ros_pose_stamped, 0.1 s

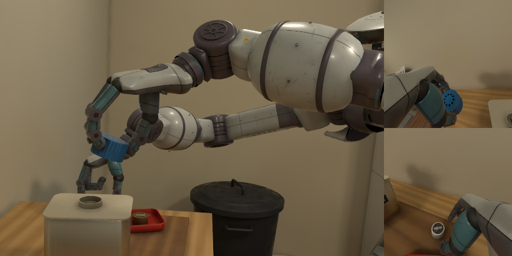R 829 -285 74, 15 39 -91, 93 -36 0, 39, tips 21 17 153, 22 98 155, 9 54 93. L 907 171 344, 35 -6 -93, -92 -19 -33, 51, tips 20 -19 153, 30 -92 155, 6 -89 153. Camera 1111 974 528, -40 -90 -19, -92 39 6
right_pose: {position: {x: 0.8291, y: -0.2847, z: 0.0744}, orientation: {x: -0.806, y: -0.552, z: -0.178, w: 0.121}}
right_gripper: {position: 0.0390}
right_thumb: {thumb_x: 0.0212, thumb_y: 0.0170, thumb_z: 0.1534}
right_index: {index_x: 0.0215, index_y: 0.0985, index_z: 0.1547}
right_middle: {middle_x: 0.0089, middle_y: 0.0542, middle_z: 0.0925}
left_pose: {position: {x: 0.9070, y: 0.1710, z: 0.3442}, orientation: {x: -0.756, y: 0.629, z: -0.155, w: 0.092}}
left_gripper: {position: 0.0506}
left_thumb: {thumb_x: 0.0203, thumb_y: -0.0193, thumb_z: 0.1528}
left_index: {index_x: 0.0302, index_y: -0.0920, index_z: 0.1546}
left_middle: {middle_x: 0.0056, middle_y: -0.0885, middle_z: 0.1534}

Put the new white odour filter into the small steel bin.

right_pose: {position: {x: 0.8457, y: -0.2656, z: 0.0614}, orientation: {x: -0.806, y: -0.552, z: -0.178, w: 0.121}}
right_gripper: {position: 0.0320}
right_thumb: {thumb_x: 0.0212, thumb_y: 0.0216, thumb_z: 0.1534}
right_index: {index_x: 0.0215, index_y: 0.0938, index_z: 0.1547}
right_middle: {middle_x: 0.0089, middle_y: 0.0544, middle_z: 0.0924}
left_pose: {position: {x: 0.9075, y: 0.1714, z: 0.3438}, orientation: {x: -0.756, y: 0.629, z: -0.155, w: 0.092}}
left_gripper: {position: 0.0361}
left_thumb: {thumb_x: 0.0224, thumb_y: -0.0301, thumb_z: 0.1518}
left_index: {index_x: 0.0296, index_y: -0.0830, index_z: 0.1534}
left_middle: {middle_x: 0.0057, middle_y: -0.0884, middle_z: 0.1541}
